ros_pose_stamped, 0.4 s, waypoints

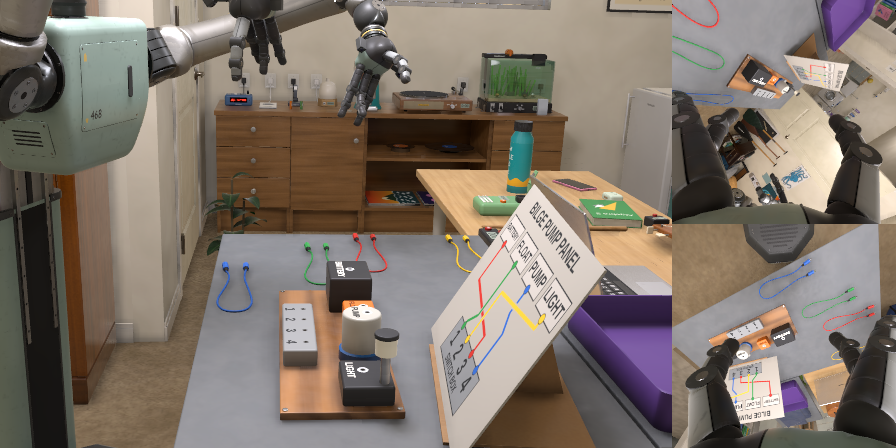R 410 14 423, 0 0 -100, 0 100 0, 107, tips 0 -64 146, 23 100 131, 0 61 147, -23 100 131. L 590 283 358, 31 -71 -64, 74 -24 63, 107, tips 0 64 146, 23 -100 132, 0 -61 147, -23 -100 132. Base. Camera 953 -1317 551, -26 92 -28, 96 28 3
right_pose: {position: {x: 0.4105, y: 0.0141, z: 0.4228}, orientation: {x: 0.000, y: -1.000, z: 0.001, w: 0.001}}
right_gripper: {position: 0.1068}
right_thumb: {thumb_x: 0.0000, thumb_y: -0.0636, thumb_z: 0.1455}
right_index: {index_x: 0.0230, index_y: 0.1001, index_z: 0.1315}
right_middle: {middle_x: 0.0000, middle_y: 0.0609, middle_z: 0.1471}
right_ring: {ring_x: -0.0230, ring_y: 0.1001, ring_z: 0.1315}
left_pose: {position: {x: 0.5905, y: 0.2831, z: 0.3585}, orientation: {x: 0.786, y: 0.447, z: -0.044, w: 0.424}}
left_gripper: {position: 0.1069}
left_thumb: {thumb_x: 0.0000, thumb_y: 0.0638, thumb_z: 0.1455}
left_index: {index_x: 0.0230, index_y: -0.1000, index_z: 0.1315}
left_middle: {middle_x: 0.0000, middle_y: -0.0608, middle_z: 0.1469}
left_ring: {ring_x: -0.0230, ring_y: -0.1000, ring_z: 0.1315}
base: {forward: 0.0000, left: 0.0000, turn_left: 0.000}

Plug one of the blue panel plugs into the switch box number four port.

right_pose: {position: {x: 0.4104, y: 0.0143, z: 0.4227}, orientation: {x: 0.000, y: -1.000, z: 0.001, w: 0.001}}
right_gripper: {position: 0.0811}
right_thumb: {thumb_x: 0.0000, thumb_y: -0.0535, thumb_z: 0.1455}
right_index: {index_x: 0.0230, index_y: 0.1025, index_z: 0.1299}
right_middle: {middle_x: 0.0000, middle_y: 0.0436, middle_z: 0.1468}
right_ring: {ring_x: -0.0230, ring_y: 0.1025, ring_z: 0.1299}
left_pose: {position: {x: 0.5319, y: 0.2452, z: 0.2863}, orientation: {x: 0.792, y: 0.520, z: -0.047, w: 0.316}}
left_gripper: {position: 0.0812}
left_thumb: {thumb_x: 0.0000, thumb_y: 0.0536, thumb_z: 0.1447}
left_index: {index_x: 0.0230, index_y: -0.1031, index_z: 0.1286}
left_middle: {middle_x: 0.0000, middle_y: -0.0438, middle_z: 0.1459}
left_ring: {ring_x: -0.0230, ring_y: -0.1031, ring_z: 0.1286}
base: {forward: 0.0001, left: 0.0000, turn_left: 0.000}
